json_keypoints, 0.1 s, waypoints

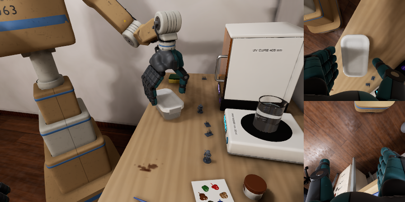R 662 -241 86, 0 0 -100, 0 100 0, 156, tips 0 -96 181, 43 93 184, 14 93 184, -14 93 184, -43 93 184. L 477 412 99, -5 -2 -100, 19 98 -3, 116, tips 0 73 180, 43 -69 184, 14 -69 184, -14 -69 184, -43 -69 184. Camera 1030 53 448, -76 40 -51, 50 86 -7
{"right": {"points": [662.5, -240.9, 206.4, 662.2, -329.5, 86.7, 662.1, -153.1, 86.2], "thumb": [0.0, -95.8, 180.6], "index": [42.7, 92.9, 183.7], "middle": [14.2, 92.9, 183.7], "ring": [-14.2, 92.9, 183.7], "little": [-42.7, 92.9, 183.7]}, "left": {"points": [482.2, 414.9, 218.8, 489.3, 478.8, 96.8, 464.0, 345.3, 101.1], "thumb": [0.0, 72.6, 180.3], "index": [42.7, -69.1, 183.9], "middle": [14.2, -69.1, 183.9], "ring": [-14.2, -69.1, 183.9], "little": [-42.7, -69.1, 183.9]}}

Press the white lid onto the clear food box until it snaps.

{"right": {"points": [662.2, -240.8, 206.7, 662.1, -329.2, 86.9, 662.0, -152.8, 86.6]}, "left": {"points": [482.6, 415.5, 275.6, 489.4, 482.4, 153.3, 462.8, 342.6, 158.3], "thumb": [0.0, 75.8, 180.3], "index": [42.7, -72.4, 183.8], "middle": [14.2, -72.4, 183.8], "ring": [-14.2, -72.4, 183.8], "little": [-42.7, -72.4, 183.8]}}
